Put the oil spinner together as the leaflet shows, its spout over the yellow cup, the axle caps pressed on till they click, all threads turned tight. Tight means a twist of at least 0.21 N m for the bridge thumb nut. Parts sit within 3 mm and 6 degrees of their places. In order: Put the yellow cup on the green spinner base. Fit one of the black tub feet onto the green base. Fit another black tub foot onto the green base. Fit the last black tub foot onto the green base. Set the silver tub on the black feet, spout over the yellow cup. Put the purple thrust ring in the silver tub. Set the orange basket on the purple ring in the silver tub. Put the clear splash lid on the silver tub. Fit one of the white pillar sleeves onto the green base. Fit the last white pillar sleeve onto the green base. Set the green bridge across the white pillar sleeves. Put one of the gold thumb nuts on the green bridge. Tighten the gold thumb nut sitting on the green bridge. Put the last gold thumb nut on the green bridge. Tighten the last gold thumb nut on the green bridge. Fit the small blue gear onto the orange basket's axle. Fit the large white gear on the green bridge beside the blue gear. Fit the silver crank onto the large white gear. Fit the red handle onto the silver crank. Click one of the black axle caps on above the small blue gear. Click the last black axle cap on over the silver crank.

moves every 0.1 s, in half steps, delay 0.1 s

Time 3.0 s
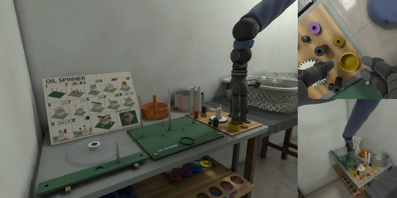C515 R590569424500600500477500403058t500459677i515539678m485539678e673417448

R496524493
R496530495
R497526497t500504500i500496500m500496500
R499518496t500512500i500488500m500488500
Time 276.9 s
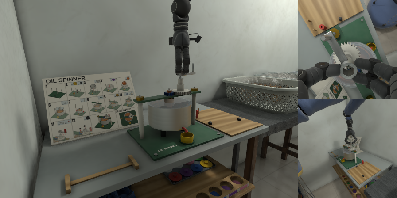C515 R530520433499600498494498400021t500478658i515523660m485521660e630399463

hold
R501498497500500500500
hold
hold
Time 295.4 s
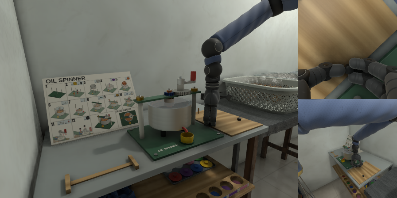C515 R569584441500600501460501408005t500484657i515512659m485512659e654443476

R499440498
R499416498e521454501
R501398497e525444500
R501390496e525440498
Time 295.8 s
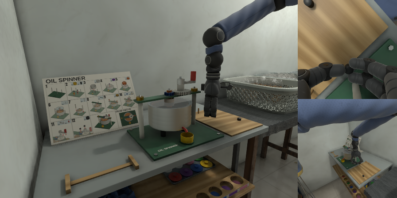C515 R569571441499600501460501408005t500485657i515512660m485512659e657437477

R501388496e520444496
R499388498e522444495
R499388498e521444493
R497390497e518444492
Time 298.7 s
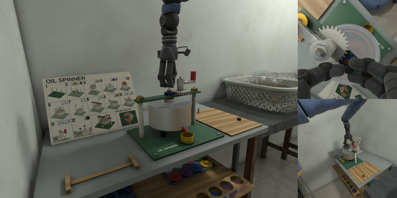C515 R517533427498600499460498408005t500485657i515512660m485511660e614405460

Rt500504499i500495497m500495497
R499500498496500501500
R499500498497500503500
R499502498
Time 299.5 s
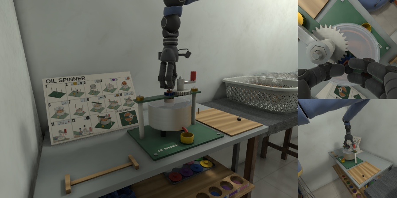C515 R517535427496600496460495408005t500484658i515511659m485511660e616408461

R501508496
R501508497
R499510498
R499510498
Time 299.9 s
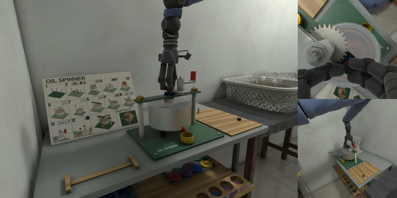C515 R517537426495600496460494408004t500484658i515511659m485511659e616409462

hold
hold
R499498498
R499490498
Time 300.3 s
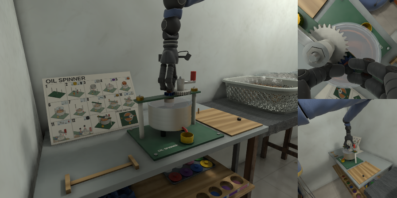C515 R517537427495600496460494408004t500485657i515511658m485510659e616410462

R499490496
hold
hold
R499490496t500502499i500498499m500498499
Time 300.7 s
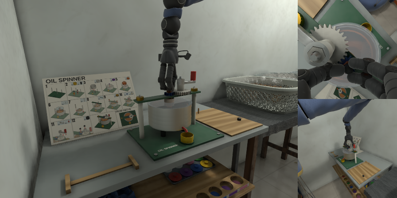C515 R517537427496600496460495408004t500484658i515511660m485511659e616409462

R499488496t500500499i500500499m500499500
Rt500499500i500502500m500501500
Rt500498499i500503499m500503499
Rt500497500i500504500m500505500
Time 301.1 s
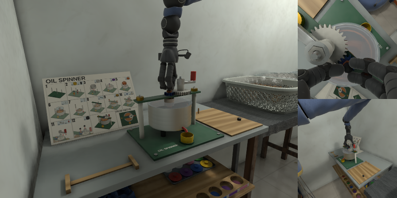C515 R517536426495600496460494408007t500482659i515513660m485511660e617409462

R501498497m500504500
Ri500504500m500504500
Rt500501500m500503500
R501498497t500501500i500502500
hold
R501498497
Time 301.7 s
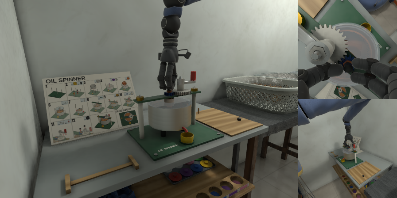C515 R517536427496600496460494408015t500481658i515518660m485518660e617409462

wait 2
R501470497e503482495
R501442497
R508414497
R517402501
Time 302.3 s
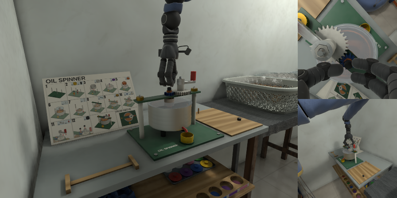C515 R517530427495600496460494408015t500481658i515518660m485518660e618405461

R539406508e549448501
R561424512t500496500i500504500m500504500
R584454519501500497500
R596488523
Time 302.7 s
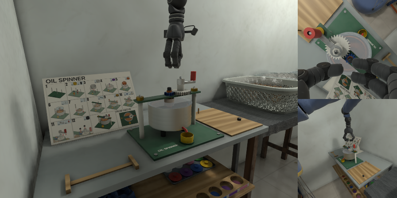C515 R525512428495600496460495408016t500480658i515518660m485518660e630394462

R600514524503500497500e584510525
R598528523e579516522
R597532521501500496500e579522522
R598532523501500496500e583530523
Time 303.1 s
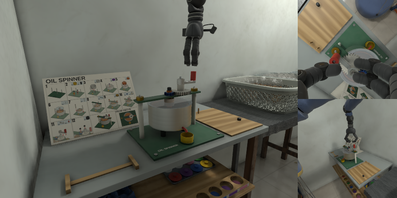C515 R546513434496600498460496408022t500477659i515522660m485522660e648395467

R598534523e587530520
R598536523501500497500e587532516
R597534521e590532512
R595534521503500497500e592534512
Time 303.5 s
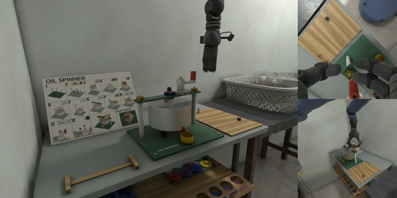C515 R570522440498600499460498408022t500477659i515522660m485522660e672402471

R595536521e591538508
R595540521e592540504
R591548521503500497500
R584556519
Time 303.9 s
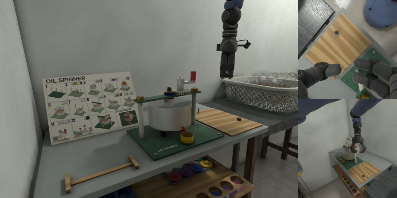C515 R590531445498600500460499408022t500477659i515522660m485522660e691410472

R573570516
R561580514e552550500
R547590508
R531596505
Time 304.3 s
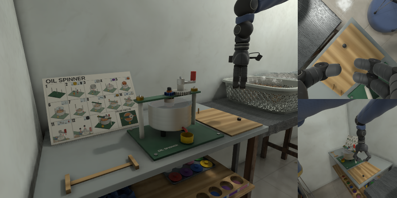C515 R604545449499600500460500408022t500477659i515522660m485522660e701418472

R518600503
R508596499e484544509
R503578497e490544508
R501554497e501550504
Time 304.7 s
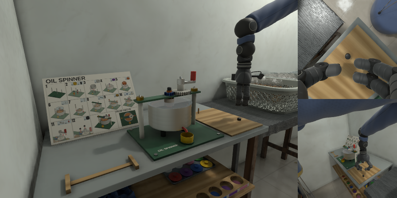C515 R609567450500600500460500408022t500477659i515522660m485522660e699428474

R501526497e513540500
Re510514499
hold
hold
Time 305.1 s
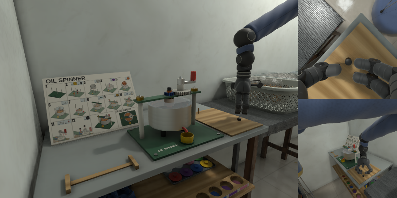C515 R609574450500600501460501408022t500477659i515522660m485522660e699435474

hold
hold
hold
R499496496
hold
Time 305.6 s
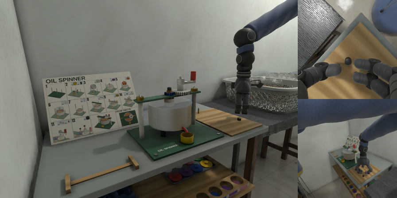C515 R609574450499600501460501408022t500477659i515522660m485522660e699434474

hold
hold
R499518498e504528501
R499538498e501548502
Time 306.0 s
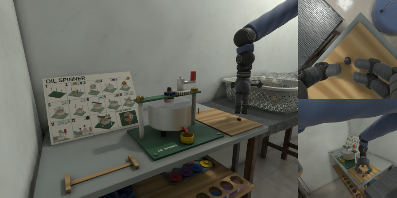C515 R608574450499600501460501408022t500477659i515522660m485522660e699434474

R501544497e503554503
R499538498t500506500i500496500m500496500
R501524496t500507500m500495500
R501510496i500496500
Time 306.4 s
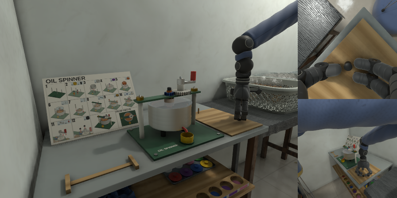C515 R608583450500600501460501408021t500478659i515521660m485521660e699443475

Rt500504500i500496500m500495500e509520497
Ri500496500m500495500e510518499
Rt500502500i500496500m500495500
Rt500498500i500501500m500495500
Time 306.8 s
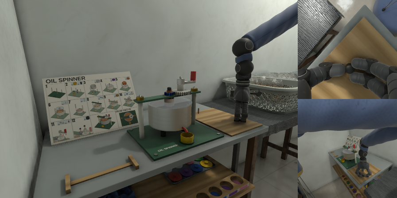C515 R609585450500600501460501408009t500484659i515516660m485515660e699445475

Rt500499500i500500501m500500501
Rt500501498i500498499m500499499
Rt500505497i500496498m500498498
R499496498t500506497i500495498m500496498
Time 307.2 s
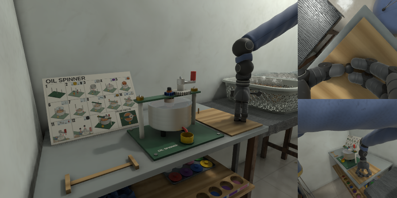C515 R608584450500600501460501408008t500483658i515516660m485512660e699445475

R499486498t500503499i500497499m500498499
R501462497i500497499m500498499
R501436496t500503499
R501410496i500496498m500498499
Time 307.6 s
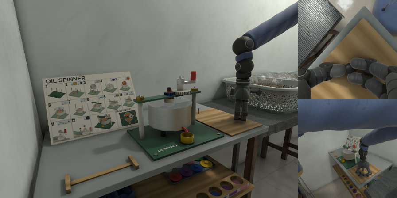C515 R608581450499600501460500408005t500485657i515515660m485511659e701444474

R497392497i500495498
R490384495t500504498m500497499
R479384492e497454497
R463390491t500505498i500495498e475448502
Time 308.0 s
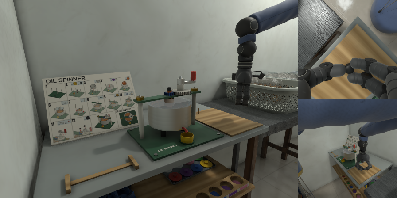C515 R608560450498600501460500408005t500486657i515515660m485511659e707437473

R449396487m500497499e455450504
R434406484e439454507
R420416480e422448507
R410428477e403422500
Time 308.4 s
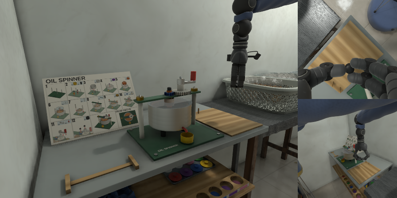C515 R598539448499600501460501408004t500486658i515515660m485511659e698426474

R406434476e394400491
R401440476e397416488
R400444476e401440486
R401448476500498500500i500494497e403436479
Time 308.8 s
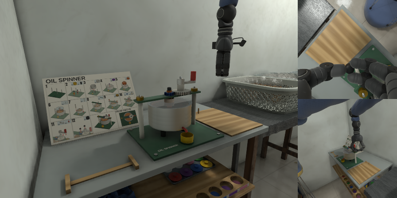C515 R578525443500600501460501408004t500486658i515515660m485511659e676407473

R401446476e405436474
R401444476e412452474
R401446476e414468476
R399454474e412478474
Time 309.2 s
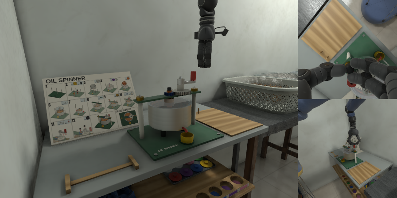C515 R556514439500600501461501408004t500486658i515514660m485511659e655394467

R399468474e410486475
R413514478e415512484
R433554482e426536493
R465570490e454544502
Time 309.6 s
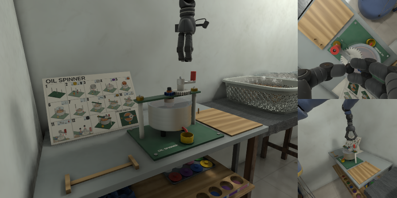C515 R535509434500600501461501408004t500486658i515514660m485511659e635391462

R490558495
R503532497
R503512497
hold
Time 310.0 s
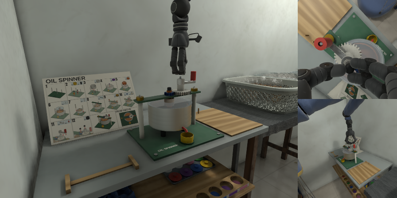C515 R531521433500600501461501408004t500486658i515514660m485511659e628398462

hold
hold
hold
hold
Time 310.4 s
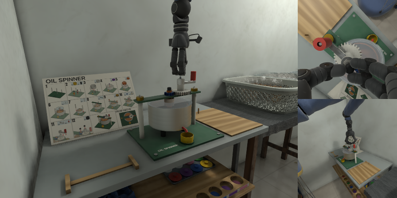C515 R530522433500600501461501408004t500486658i515514660m485511659e628398463

hold
hold
R503496497
hold
hold
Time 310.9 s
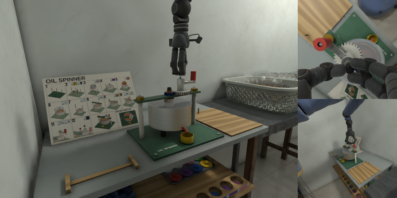C515 R531522433500600501461501408004t500486658i515514660m485511659e628398463

hold
R499498496
R499500496497500499500t500504499i500493496
hold
R499500498496500501500
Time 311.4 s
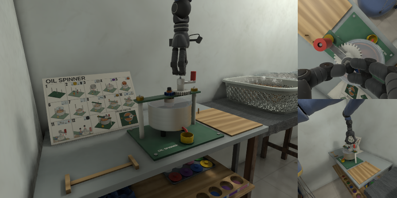C515 R531522433500600500461500408004t500486658i515514660m485511659e628398463

R499500498496500501500
R502500499
R499500498497500499500
R499500496496500499500
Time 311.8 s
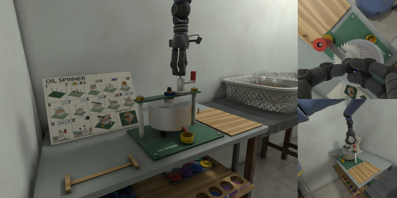C515 R531522434500600498461498408004t500486658i515514660m485511659e629399464

R499500496
R501502497498500501500
R501506497
R499508496
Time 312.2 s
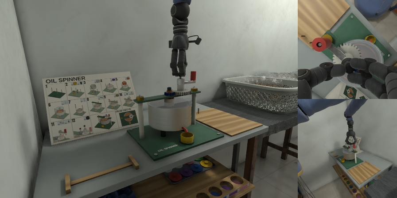C515 R531523433500600495461496408004t500486658i515514660m485511659e630401464

R499508496
R499508496
R501508496
R501510497
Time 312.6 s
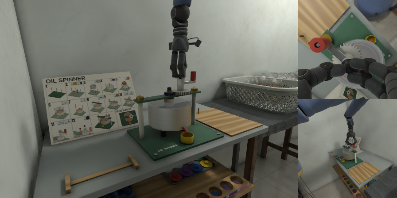C515 R531525433500600495461496408004t500486658i515514659m485511659e629402464

R501512497
hold
hold
R499498496
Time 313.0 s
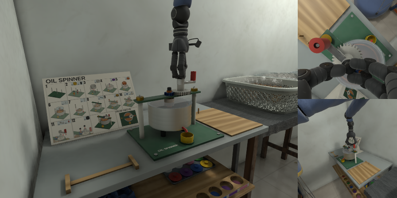C515 R531526434500600495461495408003t500486657i515513658m485510659e629402465

hold
hold
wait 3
R501496496
R501494496
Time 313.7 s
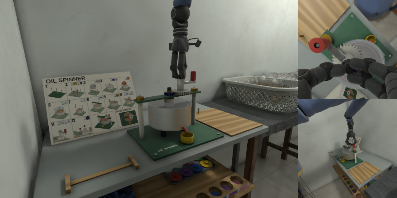C515 R531526434500600495461496408004t500486658i515513659m485510659e629402465

R501494496
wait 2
R499494496t500504498i500496498m500498500
R499492496t500501499i500499499m500499500
Rt500499500i500501500m500501500
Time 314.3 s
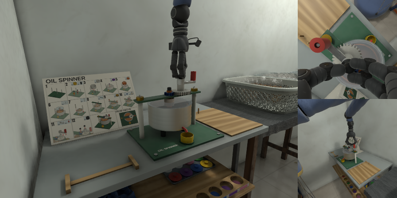C515 R531525434500600495461496408005t500485659i515514660m485511660e630402464

Rt500498500i500502500m500502499
Rt500497499i500503499m500504499
Rt500497499i500503499
Ri500503500m500503500
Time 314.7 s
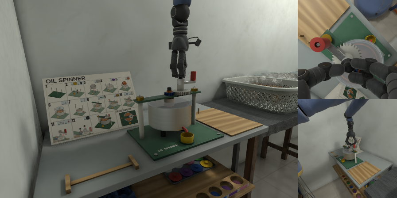C515 R530524433500600495461496408010t500483658i515516659m485513659e630402464

R501498497i500501500m500503500
R501492497t500499501i500500501m500503501
R501468497i500500501
R503438495
R513410487e522454491
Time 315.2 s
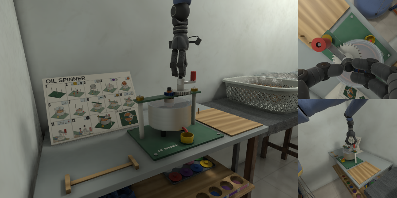C515 R531522433500600495461495408015t500480659i515518660m485517660e630401464

R527400474e532446489
R545406458e544452494
R561424448e551460496
R556444452e543456490
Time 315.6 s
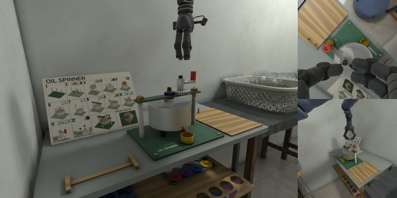C515 R536503429499600496461496408015t500480659i515518660m485518660e638390462

R543462463e531454486
R522480478e515470489
hold
hold
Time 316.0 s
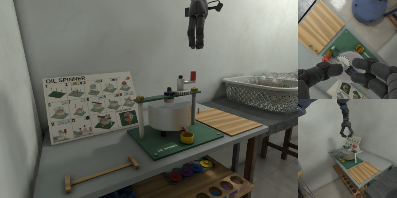C515 R545494421499600496461496408015t500480659i515518660m485518660e645380460

R499498498
hold
hold
hold
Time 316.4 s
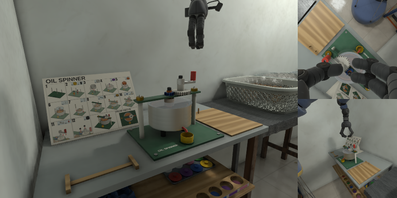C515 R545495421500600495461495408015t500480659i515518660m485518660e645380460

hold
hold
hold
hold
